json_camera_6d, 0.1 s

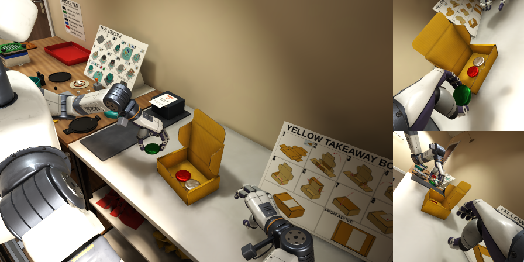R 133 224 830, -25 32 92, -23 -94 26, 60, tips 15 9 124, 21 84 125, 4 84 126, -13 85 122, -28 87 109. L -157 57 1035, -6 81 59, -99 4 -15, 50, tips 15 -12 124, 23 -77 125, 6 -77 126, -10 -42 57, -22 -41 52. Base. Camera 1575, 6 -81 -59
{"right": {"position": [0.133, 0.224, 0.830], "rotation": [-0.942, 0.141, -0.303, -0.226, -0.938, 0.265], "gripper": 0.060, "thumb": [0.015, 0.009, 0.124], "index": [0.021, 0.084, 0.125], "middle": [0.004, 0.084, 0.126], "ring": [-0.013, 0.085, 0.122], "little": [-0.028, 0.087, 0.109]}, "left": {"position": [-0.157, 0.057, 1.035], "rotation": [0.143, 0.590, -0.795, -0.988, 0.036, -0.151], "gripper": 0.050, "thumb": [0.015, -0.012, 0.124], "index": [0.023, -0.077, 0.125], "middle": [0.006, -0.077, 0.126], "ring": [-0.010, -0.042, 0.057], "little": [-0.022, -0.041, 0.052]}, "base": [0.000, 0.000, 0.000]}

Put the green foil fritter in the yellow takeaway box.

{"right": {"position": [0.133, 0.224, 0.830], "rotation": [-0.943, 0.141, -0.303, -0.226, -0.938, 0.264], "gripper": 0.060, "thumb": [0.015, 0.009, 0.124], "index": [0.021, 0.084, 0.125], "middle": [0.004, 0.083, 0.125], "ring": [-0.013, 0.084, 0.122], "little": [-0.028, 0.087, 0.109]}, "left": {"position": [-0.125, 0.079, 1.010], "rotation": [0.117, 0.590, -0.799, -0.991, 0.020, -0.130], "gripper": 0.035, "thumb": [0.016, -0.019, 0.124], "index": [0.023, -0.074, 0.125], "middle": [0.006, -0.073, 0.125], "ring": [-0.011, -0.043, 0.057], "little": [-0.021, -0.041, 0.052]}, "base": [0.000, 0.000, 0.000]}
